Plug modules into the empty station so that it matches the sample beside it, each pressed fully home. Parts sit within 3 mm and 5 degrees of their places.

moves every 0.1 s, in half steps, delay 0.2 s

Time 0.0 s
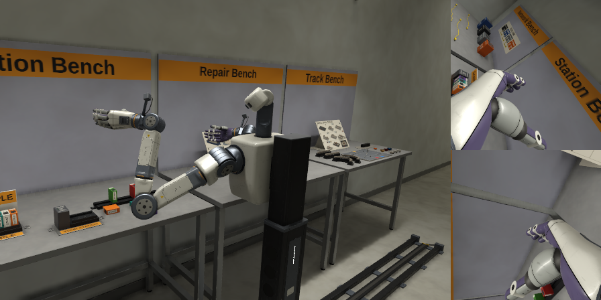C512 R482572703404483479474542587096t515488623i521606624m504606625r487607622l472604602e577636716 L383540594438492578579499562096t515512623i521394624m504394625r487393622l472396602e430623545

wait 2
Ri501500500r500489501l500498501
Ri502500500m501500500r500458494l502476507
Ri502500500m502500500r502437467l506446496
Rm502500500r503451448l507440468
Rl505463455
Rl501490466
hold
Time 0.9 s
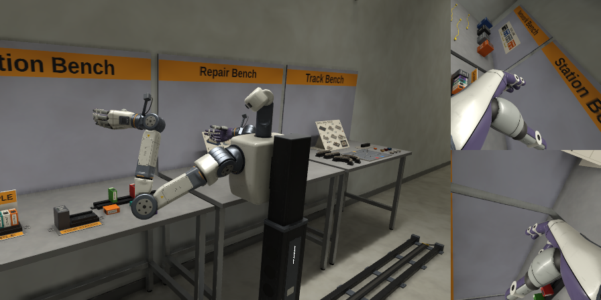C512 R482572703404483479474542587096t515488623i523605624m506606625r490540580l478541585e577636716 L383540594438492578579499562096t515512623i521394624m504394625r487393622l472396602e430623545

Rr500500498l500502495
R500496500r500501496l501501497 L500496500
R500488500e500488500 L500488500e500488500
R500474500r500500498l500500499e502474499 L500474500e500474500
R500462500r500500499e502460499 L500462500e501462502
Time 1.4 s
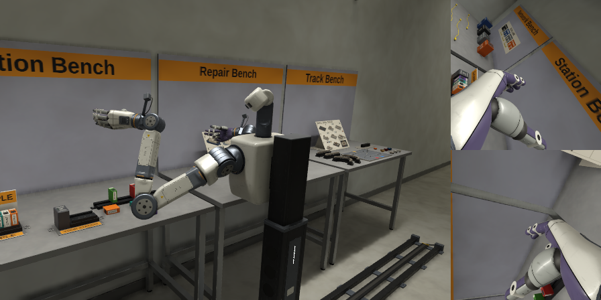C512 R482572703404484479474542587096t515488623i523606624m506606625r490540568l479539560e576635716 L383540594438492578579499562096t515512623i521394624m504394625r487393622l472396602e429622545

R500450500e497452503 L502450499e499450498
R500442500e491446505 L500442500e495440497
R500446500e493448504 L500444500e496444498
R500452500e498452501 L500452500e499452498
R500456500e500456500 L500456500e500456500
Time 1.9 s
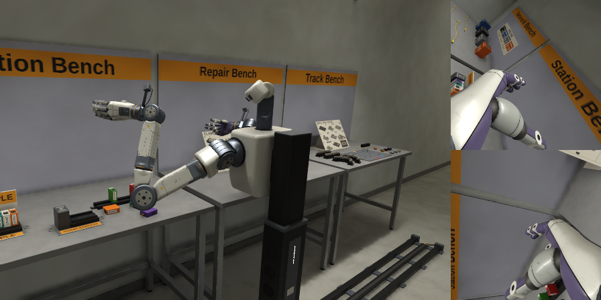C512 R482562703404483479474542587096t515488623i523606624m506606625r490540566l479539560e576626717 L383530594438492578579499562096t515512623i521394624m504394625r487393622l472396602e429613545

R500458500e502458499 L500458500e501458502
R500456500e502456499 L500456500e501458502
R500456500e502454499 L500456500e501456502
R500454500e502454499 L500454500e500454500
R500454500e500454500 L500454500e500452500
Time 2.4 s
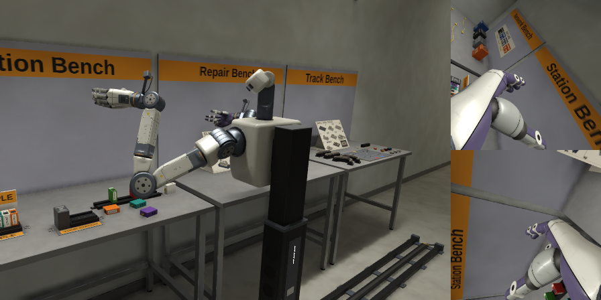C512 R482549703404484479474542587096t515488623i523606624m506606625r490540566l479539560e575612717 L383518594438493578579499562096t515512623i521394624m504394625r487393622l472396602e429599545

R500454500e500454500 L500454500e500454500
R500452500e498454501 L500454500e500454500
R500454500e500454500 L500454500e500454500
R500456500e502456499 L500456500e500456500
R500462500e506460498 L500460500e503460503
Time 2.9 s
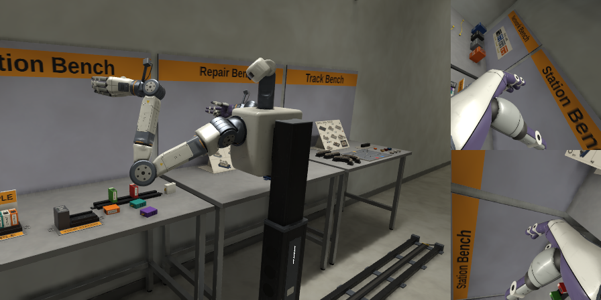C512 R482539703404483479474542587096t515488623i523606624m506606625r490540566l479539560e575603717 L383507594438493578579499562096t515512623i521394624m504394625r487393622l472396602e429590545

R500470500e510466494 L500470500e507472505
R500482500e509480495 L500482500e505484503
hold
hold
hold
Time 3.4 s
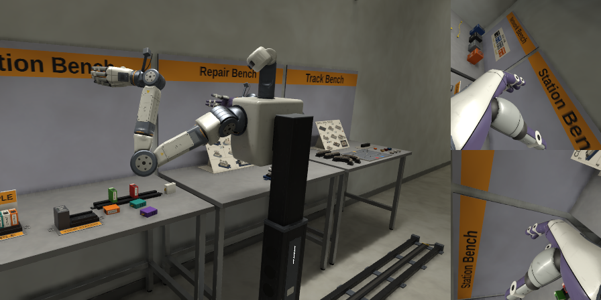C512 R482531703404483479474542587096t515488623i523606624m506606625r490540566l479539560e577594716 L383499594438492578579499562096t515512623i521394624m504394625r487393622l472396602e430581545

hold
hold
hold
B500500505
R500500500 B500500514
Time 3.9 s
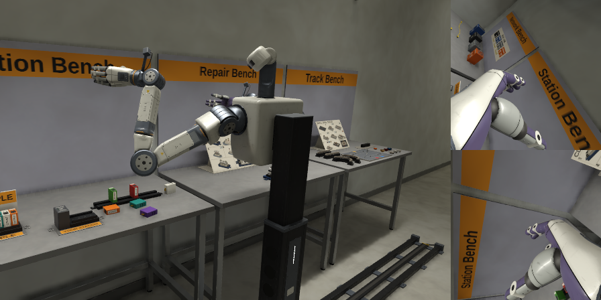C512 R482530703404483479474542587096t515488623i523606624m506606625r490540566l479539560e577594716 L383499594438492578579499562096t515512623i521394624m504394625r487393622l472396602e430581545

L500500500 B500500525
B500500536
B500500545
B500500553
B500500561
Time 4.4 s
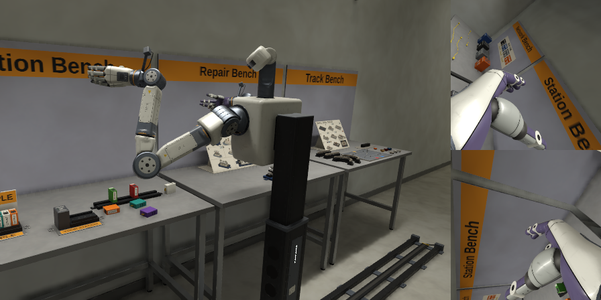C512 R472531695406483469465542584096t515488623i523606624m506606625r490540566l479539560e564594718 L385499576430492571572499570096t515512623i521394624m504394625r487393622l472396602e436581533

B500500567
B500500573
B500500577
B500500579
B500500581
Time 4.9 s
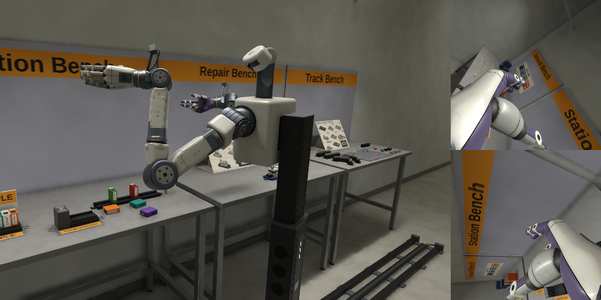C512 R450531671417483446445542572096t515488623i523606624m506606625r490540566l479539560e534594717 L396499534415492552552499586096t515512623i521394624m504394625r487393622l472396602e457581505

B500500582
B500500579
B500500576
B500500572
B500500567
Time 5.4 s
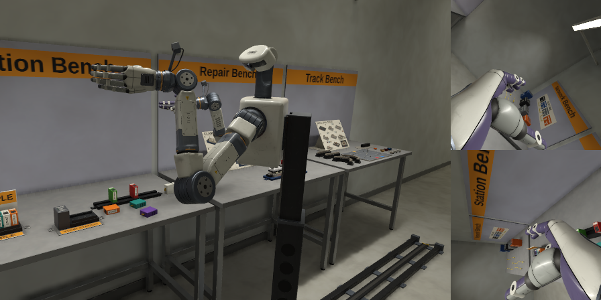C512 R433531637437483424426542553096t515488623i523606624m506606625r490540566l479539560e500594706 L422499490403492524524499597096t515512623i521394624m504394625r487393622l472396602e489581481

B500500561
B500500553
B500500544
B500500535
B500500524
